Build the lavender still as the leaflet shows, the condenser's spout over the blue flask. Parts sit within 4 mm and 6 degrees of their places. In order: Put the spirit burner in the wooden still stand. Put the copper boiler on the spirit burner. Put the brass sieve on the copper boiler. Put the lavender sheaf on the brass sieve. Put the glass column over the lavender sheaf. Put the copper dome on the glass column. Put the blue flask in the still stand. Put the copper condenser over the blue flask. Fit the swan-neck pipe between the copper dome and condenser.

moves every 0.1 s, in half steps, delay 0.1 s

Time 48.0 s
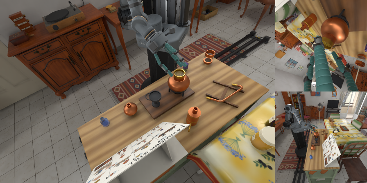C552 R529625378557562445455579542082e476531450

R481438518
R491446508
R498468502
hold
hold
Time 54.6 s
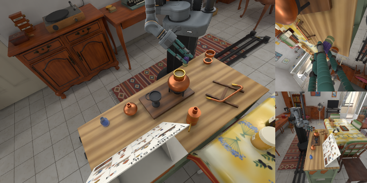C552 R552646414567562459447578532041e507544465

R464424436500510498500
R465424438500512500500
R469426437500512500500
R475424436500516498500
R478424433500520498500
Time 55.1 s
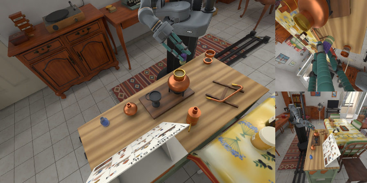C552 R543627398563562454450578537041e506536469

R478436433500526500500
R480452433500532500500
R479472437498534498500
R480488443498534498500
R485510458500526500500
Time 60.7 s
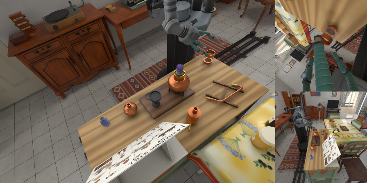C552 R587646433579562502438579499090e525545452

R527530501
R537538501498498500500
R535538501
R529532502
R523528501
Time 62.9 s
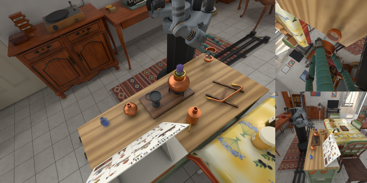C552 R597649432578562501438578498068e532547450

R448440447502514498500
R439436441500522500500
R437434441500526500500
R439432443500528500500
R439432441500528498500
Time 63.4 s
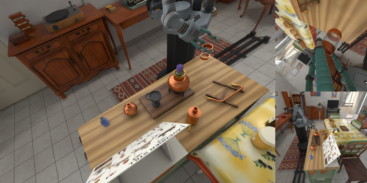C552 R583634420578562490439579508068e521538457

R439432439500526498500
R439434439500526500500
R436436438498526500500
R436438436498526500500
R436442436500524500500
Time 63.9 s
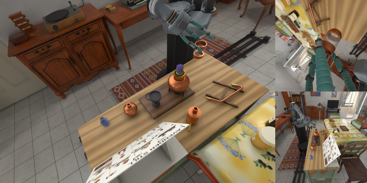C552 R566616403573562470443579524068e514531468

R435446434500524500500
R435446432498524498500
R433446432498524498500
R433448432500522500500
R437452433500522500500
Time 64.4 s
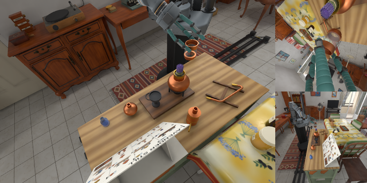C552 R547600385565561455450579536068e510529470

R448472443498518500500
R464504463498514500500
R480518480498508500500
R493512493
hold
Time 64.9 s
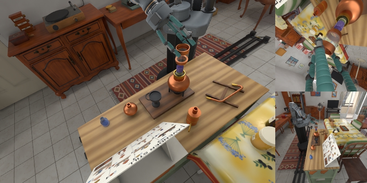C552 R534596372557561446456579543068e507531465

hold
hold
hold
R500524500e495510497
R500548500e492516489
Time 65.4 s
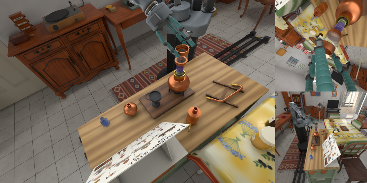C552 R534599372557562446455579543068e507531465

R498556500
R498554500
R498546500
R500536500500500502500
R500524500
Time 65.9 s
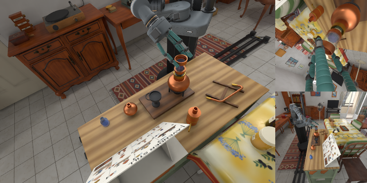C552 R534611372557561446455579542068e505535461

R500520500
R498520502
R498518500
R500510500
hold
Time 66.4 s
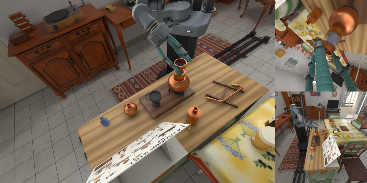C552 R534616372557562446455579542068e505537458

hold
R500502500500500502513
hold
R500502500500500500500
hold
hold
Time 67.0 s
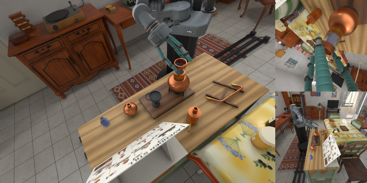C552 R534617372557562446455579542080e505537458

hold
hold
hold
R488482511
R476464521
R463452530500502500500
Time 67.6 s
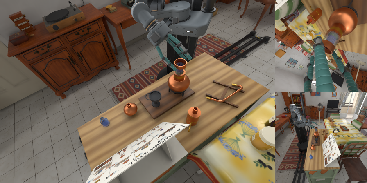C552 R532614374557562446455579542081e504536460

R455452528502506500500
R443474510504516501500
R432498489504528501500
R423520475504532501500
R417534466505532503500
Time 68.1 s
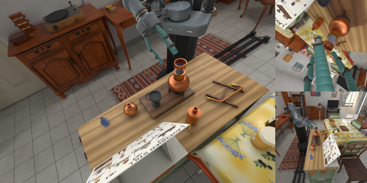C552 R515608376545564438463577552081e502533468

R418546458505528503500
R421554453502522502500
R421558453502518502500
R419558455502520502500
R418560460503522504500
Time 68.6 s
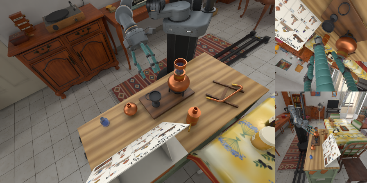C552 R493622364531567432475575562081e493541457

R419562463503524504500
R418562468503528504500
R419564472503530504500
R421564475503530504500
R424562479503530504500
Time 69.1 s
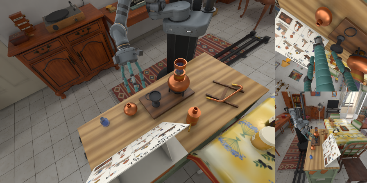C552 R473638356515569429488572568081e487550448

R436552485503524504500
R453538489502518502500
R474520493500512502500
hold
R500500500
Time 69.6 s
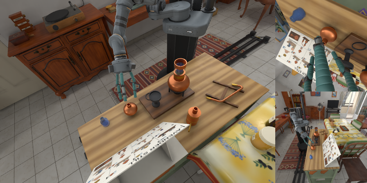C552 R460648353502571429499571571081e482558443

hold
R500504498500500500469
R500518490
R500532482
R500536480
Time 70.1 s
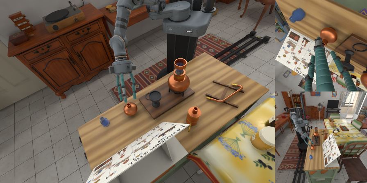C552 R460652351502571429499571571065e482562441

R501530484500500502500
R501526485
R501522485
R500514492
hold
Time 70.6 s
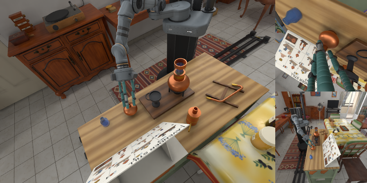C552 R460659347501571429498571571050e481568437

hold
hold
hold
R500500500500500500476
hold
hold
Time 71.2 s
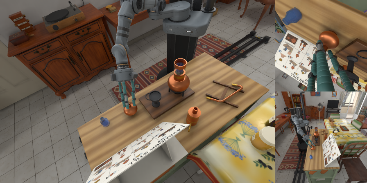C552 R460659347501571429498571571049e482568437

hold
hold
hold
hold
hold
R500488500
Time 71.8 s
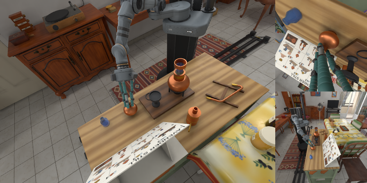C552 R460659347501571429498571571029e482568437

R500464500
R505442503500498500500
R514430509500496500500
R531424520500492500500
R545420532500490500500
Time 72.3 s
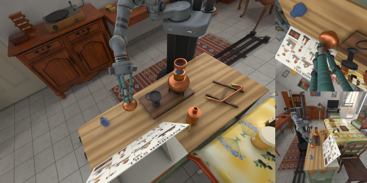C552 R462646349503571429497571571029e483559439

R557420539500488500500
R561422541500486500500
R565424538500486498500
R568424535502488498500
R573426530502490500500
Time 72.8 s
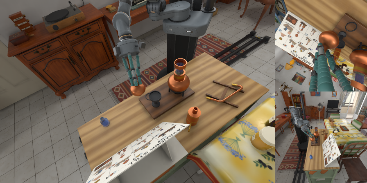C552 R480622360511571430489571570029e495538454

R577430527500492500500
R580432522500494498500
R582432520502494498500
R585434517
R585436517500496500500
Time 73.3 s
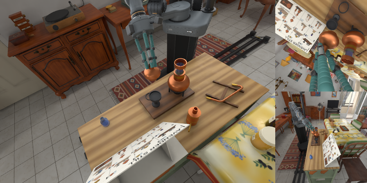C552 R501604366514571431485571569029e510528467

R587438517500494500500
R588438519
R588446521502494498500e527496541
R591458524500492498500
R574482524500492500500
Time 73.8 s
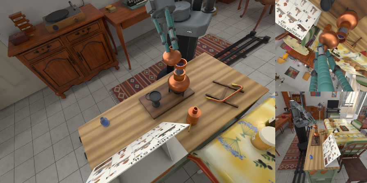C552 R523590371517571432482570569029e518525477

R550514516500494500500
R528526507
R509514504
hold
hold
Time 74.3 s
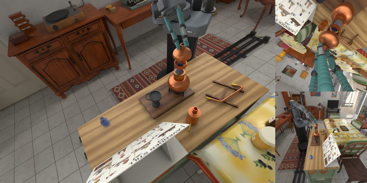C552 R532592374519571432480571568029e520525481

hold
hold
hold
R500510498
R498524498502500500500
R498526498
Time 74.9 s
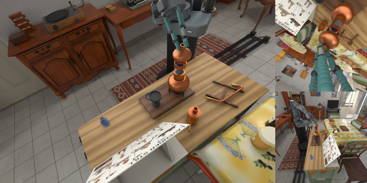C552 R532594373520571432480570568029e520525479

R498522500
R500518502
R500516500
R500510500
hold
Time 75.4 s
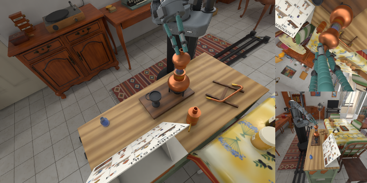C552 R532599373520571432480570568029e519525478

hold
hold
R500502500500500500514
hold
hold
hold
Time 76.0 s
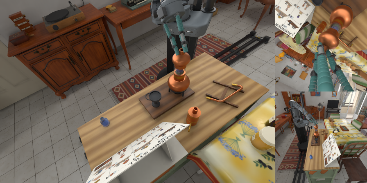C552 R532599373519571432480570568036e519525478

hold
R500500500
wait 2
R497480513500500500531
R488460523
R468458521500504500500e490500533
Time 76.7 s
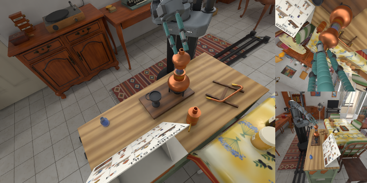C552 R531595376519571432480571568051e520525482

R444472507500510500500
R421496485498516500500
R409522465498520500500
R406538458498524500500
R408546458496526501500
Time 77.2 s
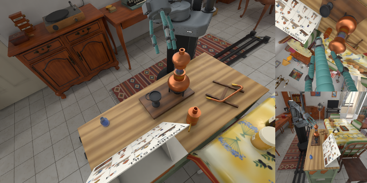C552 R510596371509570430491571570074e516525478

R412552459494526501500
R414558458496526503500
R416560458496526503500
R416560458496526503500
R415560462496528503500
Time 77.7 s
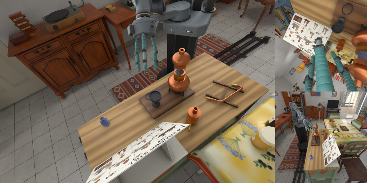C552 R486611360491568428507573568074e507531462

R418558460496526503500
R420558457496526501500
R418558458494526501500
R418558460495526503500
R418558460496526503500
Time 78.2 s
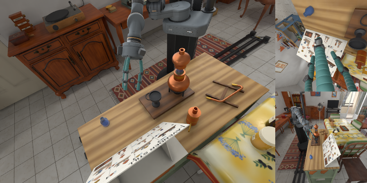C552 R463628349473566430522575562074e499546447

R420560459496526501500
R419562462496526501500
R419564465495526503500
R422566469495526503500
R425568472496526503500
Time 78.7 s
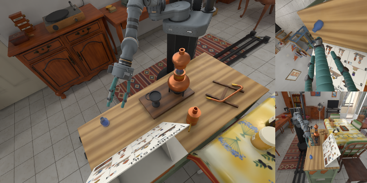C552 R443644341458564436534577554074e493560434

R430566476496524503500
R445558481496520501500
R459542490496514501500
R478522494498508502500
hold
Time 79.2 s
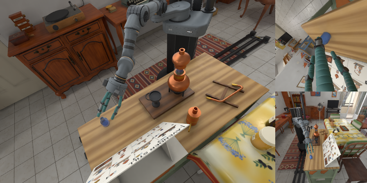C552 R427659336447562443543578545074e487577422

hold
hold
R488516492
R476532484498500500500
R476538480
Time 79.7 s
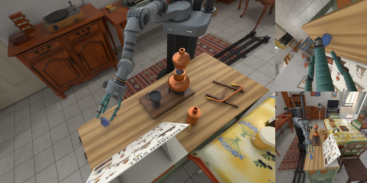C552 R424662334446562443543579545074e486583419

R480532482
R484526483
R487522486
R492514491
hold
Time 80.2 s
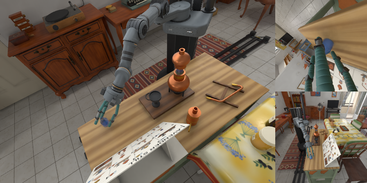C552 R420669330446562443543579545074e484591415

hold
hold
R500500500500500500474
hold
hold
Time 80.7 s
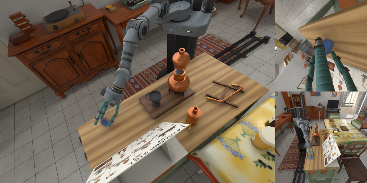C552 R420669330446561443542579544070e484591415

hold
hold
hold
R500496500
R500476500
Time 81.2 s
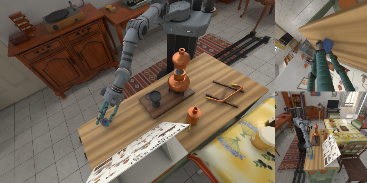C552 R420669330446562443543579544051e484591415

R505452503500502500507
R523442514500506500500
R546446525500510500500
R569462539500512500500
R586480550502514500500
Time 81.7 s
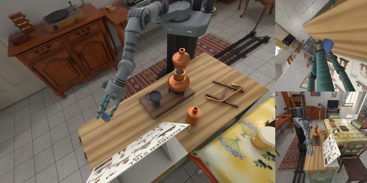C552 R429656336442561445545579541051e491576419

R592494559502510500500
R589504564
R584514571502498500500
R580520573502494500500
R580522573502490500500
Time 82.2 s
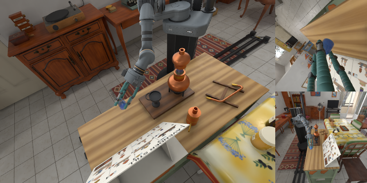C552 R451656351441561447545579540051e502568427

R580520571502488500500
R583518569502488500500
R587512566502486498500
R592504559502484498500
R594496548502482500500
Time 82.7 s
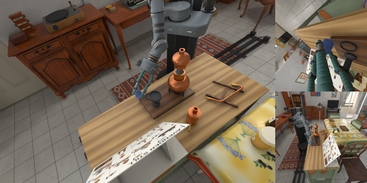C552 R474660369448561440540579546051e513564440

R584492522500480500500
R564494495500480500500
R525502472502486500500e500504502
R492506459
R486504470
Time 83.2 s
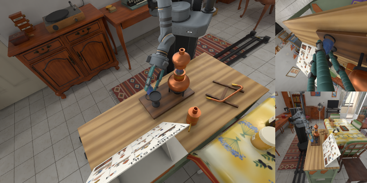C552 R488659369457561434533579552051e519562445

hold
hold
R500500502
R498502500
hold
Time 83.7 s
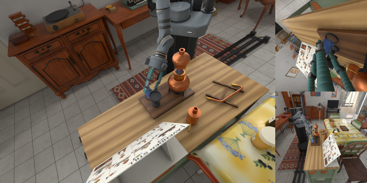C552 R488660367457561433533579552051e519563444

hold
R502508500500500498500
R502518500
R500520502
R500516502
